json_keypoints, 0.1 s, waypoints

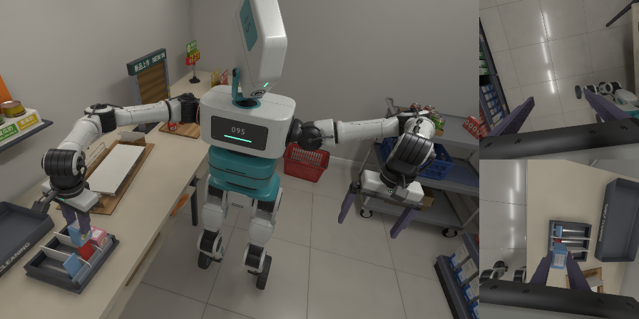R 555 -346 217, -1 -21 -98, -2 -98 21, 35. L 325 442 307, 0 0 -100, 0 -100 0, 128. Base. Camera 873 205 851, -77 -20 -60, -31 95 7
{"right": {"points": [555.7, -321.0, 334.3, 555.2, -318.9, 211.2, 554.4, -372.8, 222.6]}, "left": {"points": [325.2, 442.4, 427.2, 325.4, 368.1, 307.4, 325.3, 516.1, 307.0]}, "base": [0.0, 0.0, 0.000]}

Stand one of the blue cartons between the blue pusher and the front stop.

{"right": {"points": [553.3, -322.7, 335.6, 553.3, -321.9, 212.7, 552.0, -373.9, 223.9]}, "left": {"points": [325.7, 441.5, 427.5, 325.8, 367.5, 307.5, 325.8, 515.5, 307.5]}, "base": [28.1, 1.0, 0.069]}
